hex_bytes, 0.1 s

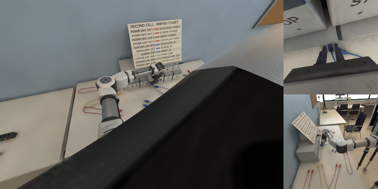R 93 594 610, -11 94 34, 96 0 29, 25. Base. Head -37 51. Camera 634, 0 78 63, 100 0 0

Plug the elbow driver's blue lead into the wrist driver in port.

7CF7FC7A980C7FD7DAC66800800800800800
